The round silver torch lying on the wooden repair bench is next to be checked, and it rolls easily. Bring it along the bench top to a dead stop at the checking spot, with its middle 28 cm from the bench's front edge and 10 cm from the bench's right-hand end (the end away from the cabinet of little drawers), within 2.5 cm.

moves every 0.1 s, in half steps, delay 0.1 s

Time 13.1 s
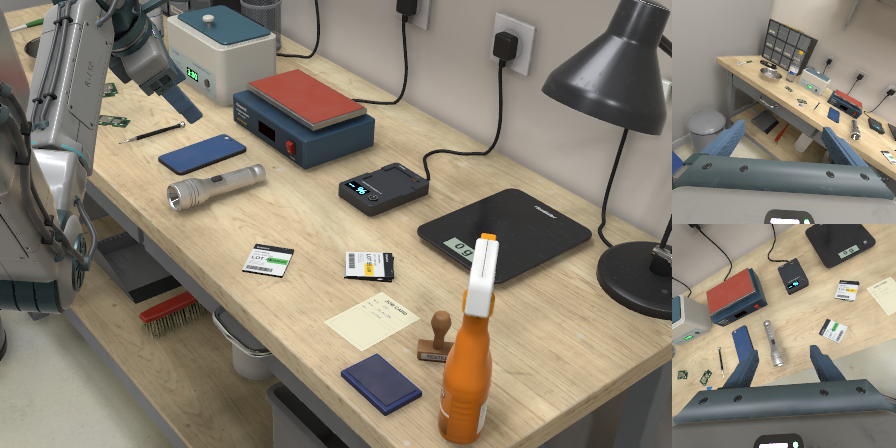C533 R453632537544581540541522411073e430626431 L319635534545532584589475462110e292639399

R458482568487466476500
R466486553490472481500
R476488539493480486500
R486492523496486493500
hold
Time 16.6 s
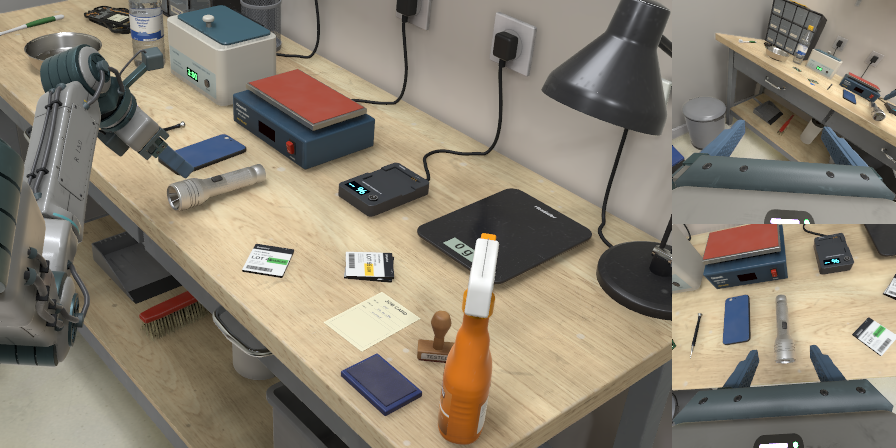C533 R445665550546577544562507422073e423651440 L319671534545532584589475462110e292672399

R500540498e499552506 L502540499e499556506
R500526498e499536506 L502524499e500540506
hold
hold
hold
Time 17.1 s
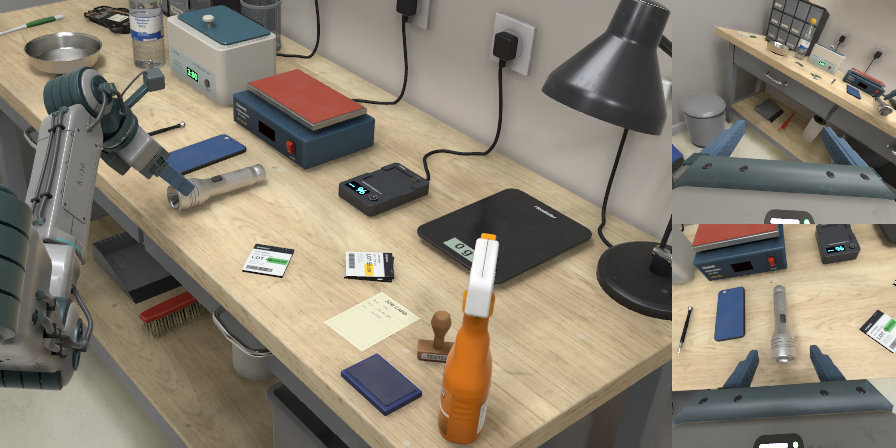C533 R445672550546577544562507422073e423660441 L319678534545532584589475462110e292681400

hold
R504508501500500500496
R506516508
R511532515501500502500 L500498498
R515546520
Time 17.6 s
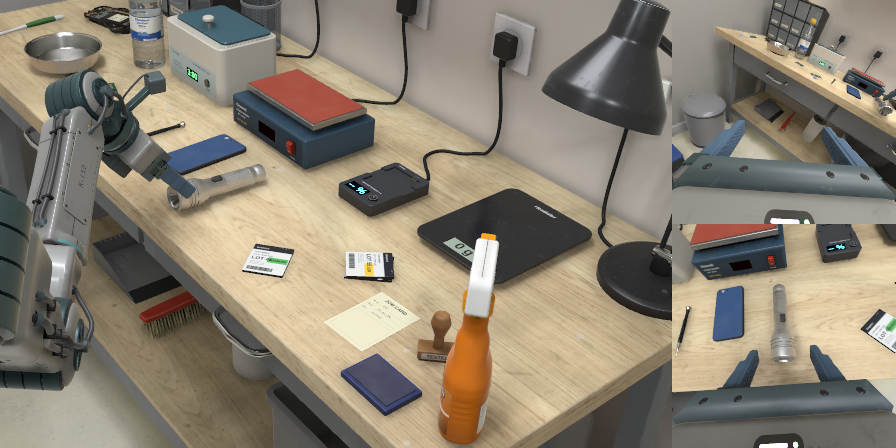C533 R445673550546577543562507422070e423660441 L319678534545532584589475462110e292681400

R519552521
R520552519
R517542515
R512530509
R507516506
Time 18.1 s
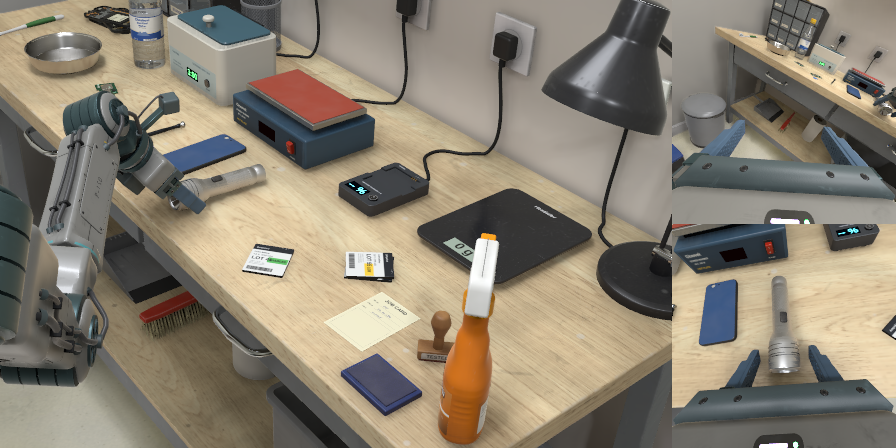C533 R448683555545578544562508422069e427660442 L319678534545532584589475462110e292681400

hold
hold
R502498499500500500460
hold
hold
R500498498
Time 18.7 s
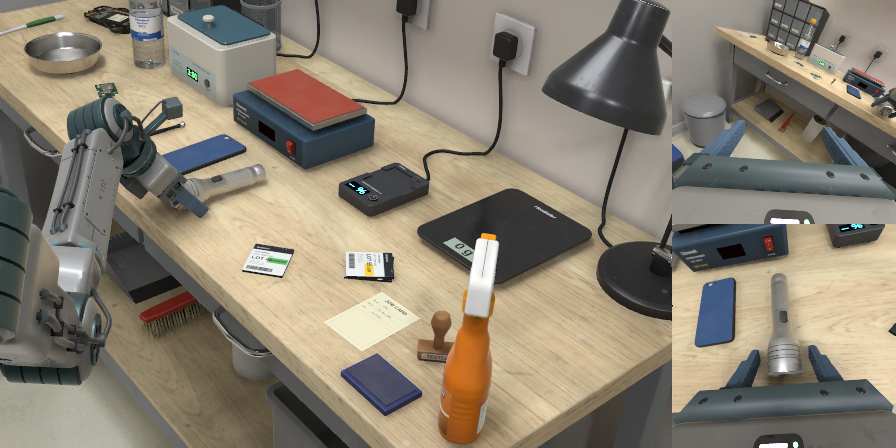C533 R449685555545578544562508422069e428659442 L319678534545532584589475462110e292681400

hold
hold
R500496498500500502500
R500490498494500507500
R500480498490500514500
R500472498485500519500
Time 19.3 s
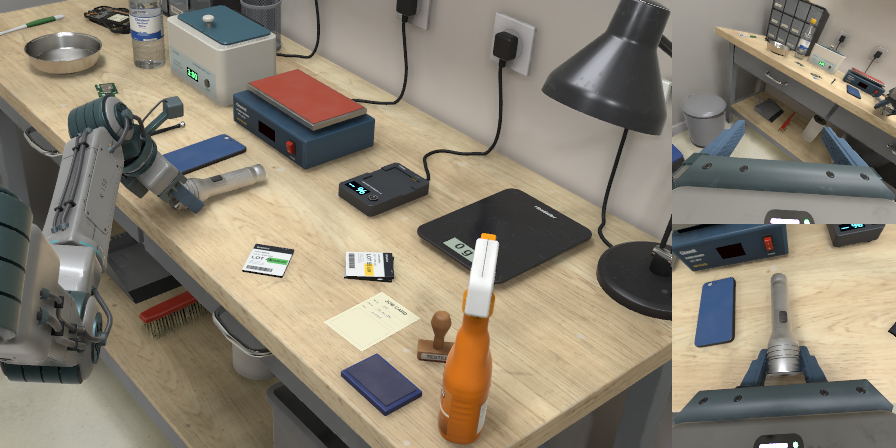C533 R449684555544579543561508422043e428659442 L319678534545532584589475462110e292681400

R500470498485500519500
R500476498488500514500
R499482498
hold
hold
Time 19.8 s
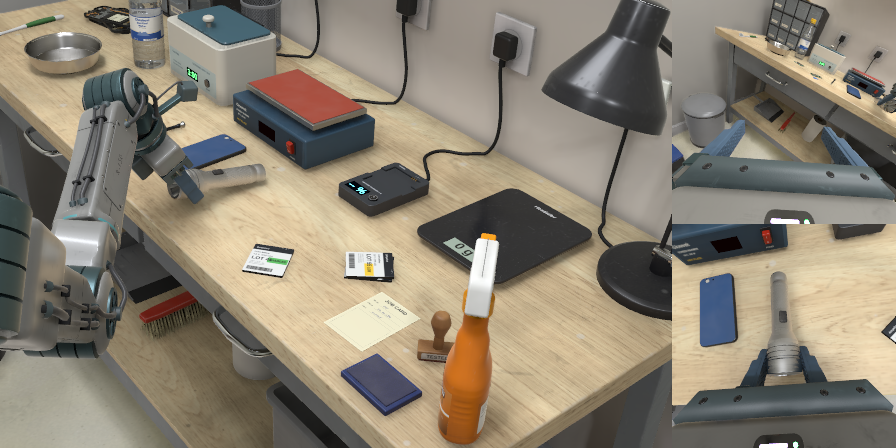C533 R449680555536586536561508421043e431655447 L319678534545532584589475462110e292681400

hold
hold
R505496495502504500500
R512496495504510501500
R520496493506520501500
R529496491507528504500
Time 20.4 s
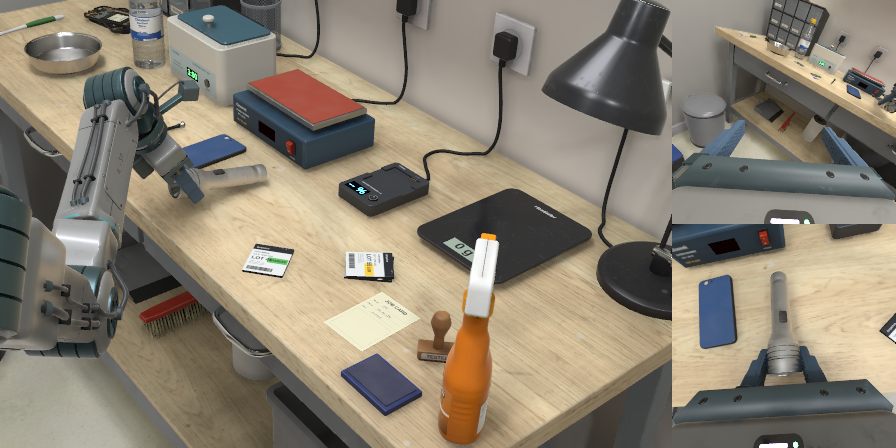C533 R449680555536586535558509419043e431654447 L319678534545532584589475462110e292681399

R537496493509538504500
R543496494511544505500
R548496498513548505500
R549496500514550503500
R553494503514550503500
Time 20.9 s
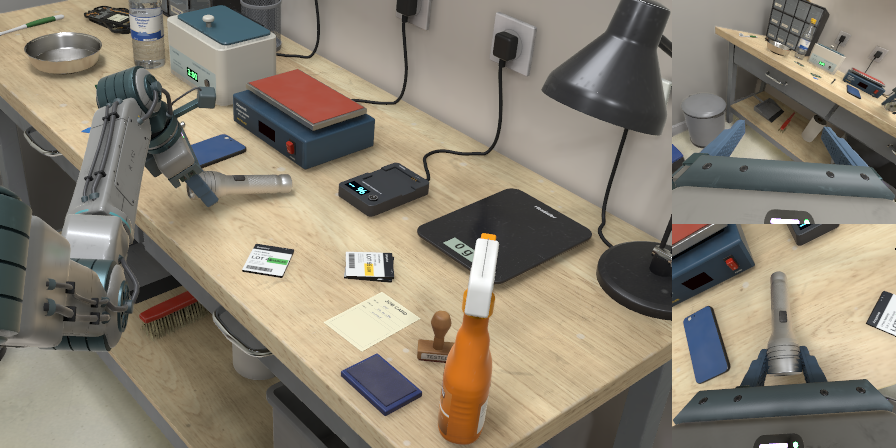C533 R457680554542586530534516407043e434653449 L319678534545532584589475462110e292681399

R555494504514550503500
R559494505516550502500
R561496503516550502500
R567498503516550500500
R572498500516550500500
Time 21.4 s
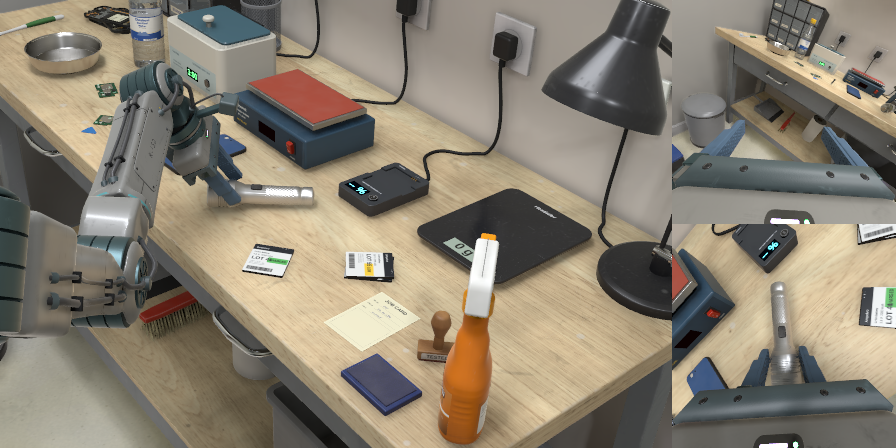C533 R468680556550584523501526403041e439648453 L319678534545532584589475462110e292681399

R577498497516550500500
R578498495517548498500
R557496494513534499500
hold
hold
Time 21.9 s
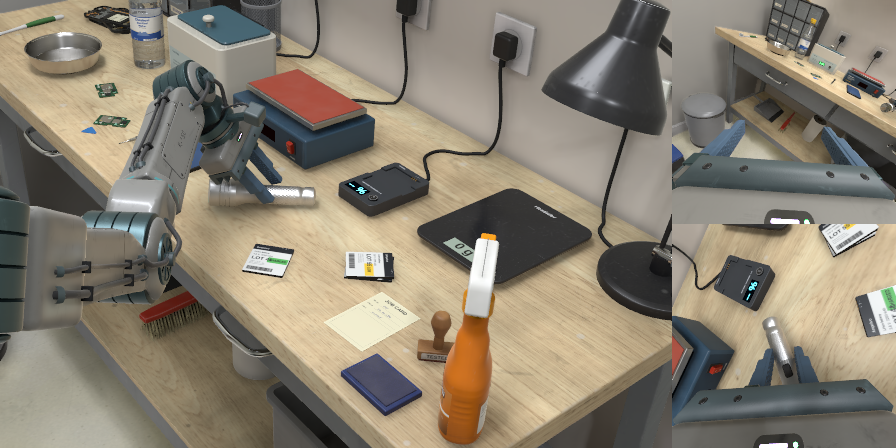C533 R482680555556582515472535411029e445643457 L319678534545532584589475462110e292681399

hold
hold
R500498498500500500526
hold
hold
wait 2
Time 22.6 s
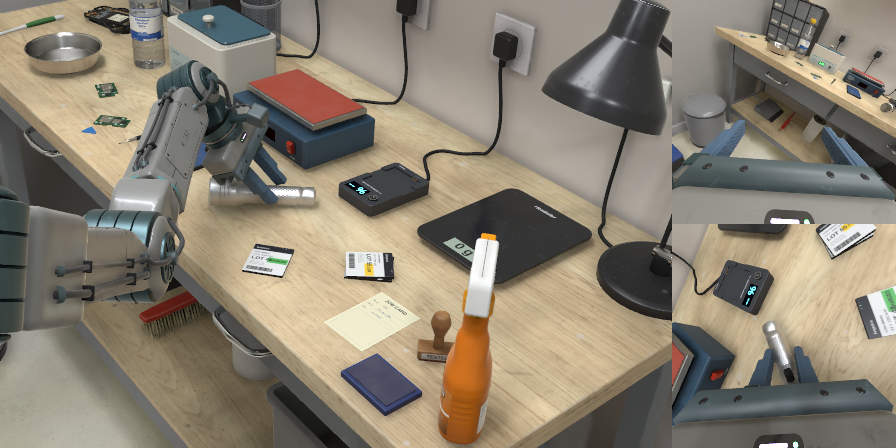C533 R483680555556582515471536411030e446642457 L319678534545532584589475462110e292681399

hold
hold
R499496498499496498500
R498496500495492495500
R496498501488486491500
R495500503481478485500
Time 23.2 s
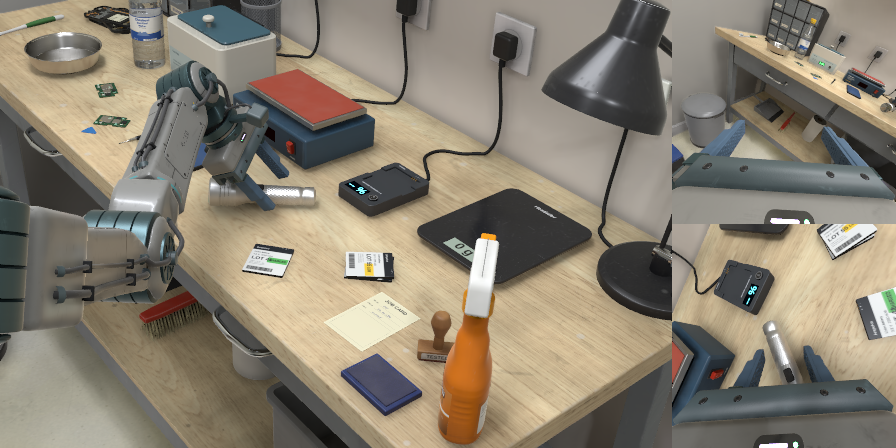C533 R482680555556581515472536411055e446643457 L319678534545532584589475462110e292681399

R495502505478474482500
R494504507474470481500
R494508507474470481500
R492512506476470481500
R495514503481476485500
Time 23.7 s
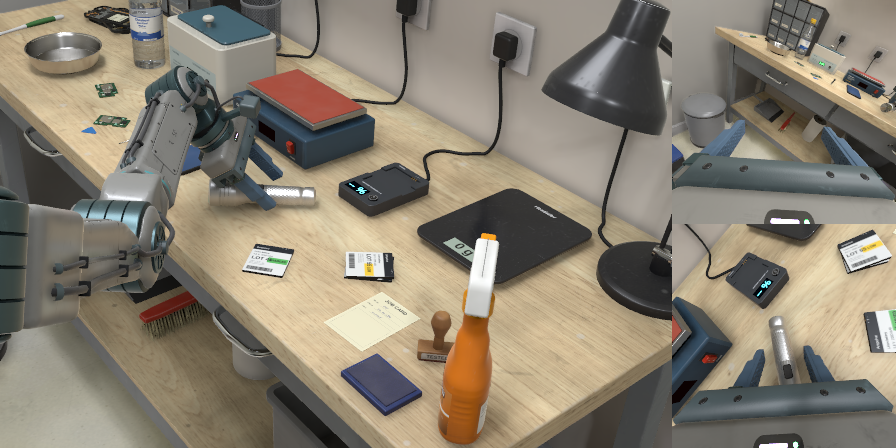C533 R481681557563577513492524403055e443640459 L319678534545532584589475462110e292681399

R495514503486482488500
R498510500492490492500
hold
hold
R500498498500498500460
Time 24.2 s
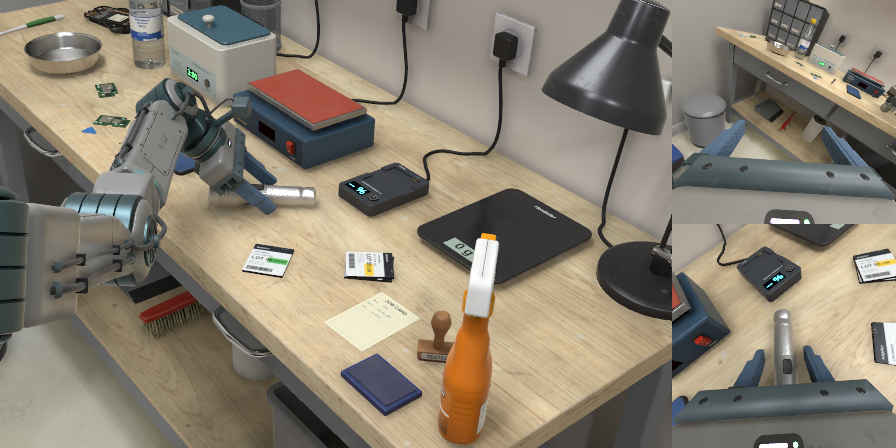C533 R480684558567573514505514401055e441639459 L319678534545532584589475462110e292681399

hold
hold
R501498496500500500500
hold
hold
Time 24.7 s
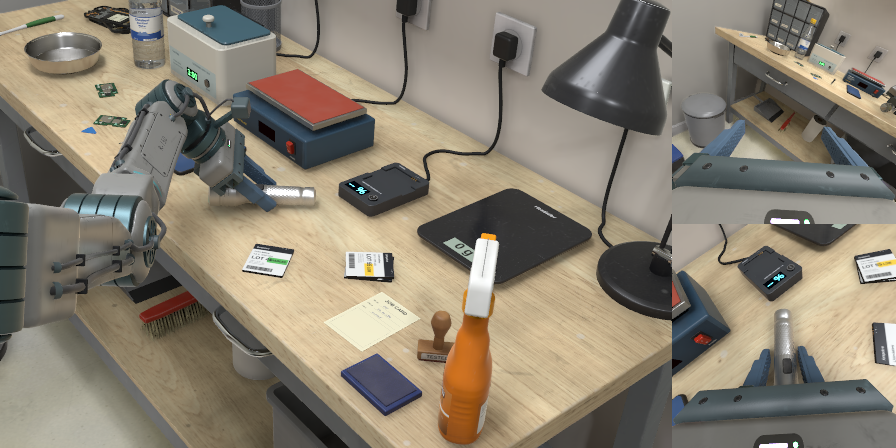C533 R480684558567573514505514401029e441639459 L319678534545532584589475462110e292681399

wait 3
R500492498500500506500
R500488498498500514500
R500484498498500522500
R500482498499500527500
R499484498498500522500
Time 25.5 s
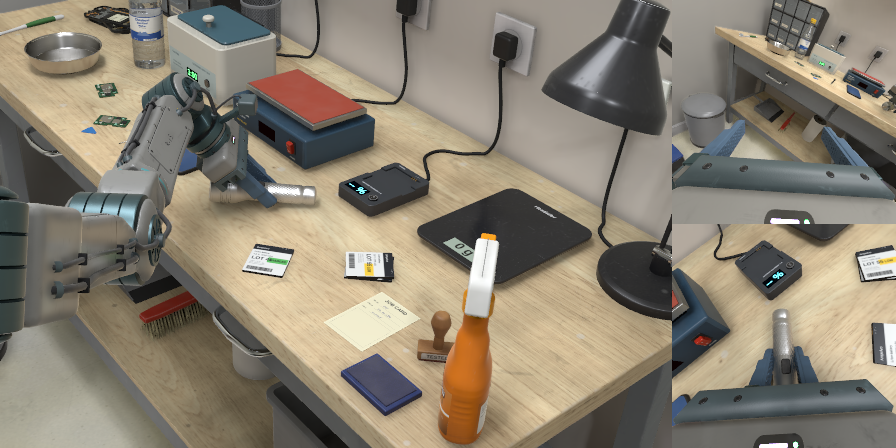C533 R481683558562577513504514401029e442639460 L319678534545532584589475462110e292681399

R499488498
hold
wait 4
R501494496
hold
R499494496
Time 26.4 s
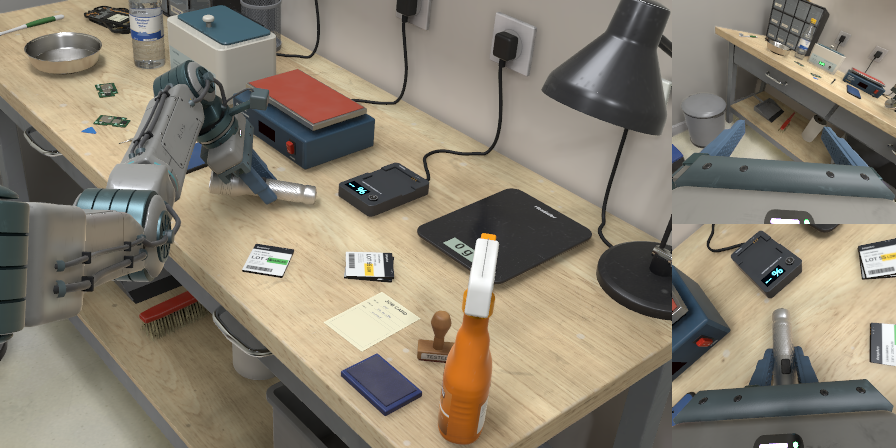C533 R481682558556582513503513401029e445638460 L319678534545532584589475462110e292681399

R499494496
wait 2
R504496493504504501500
R509496488506508501500
R519496480510518501500
R531496475514526502500
R542494472520534501500
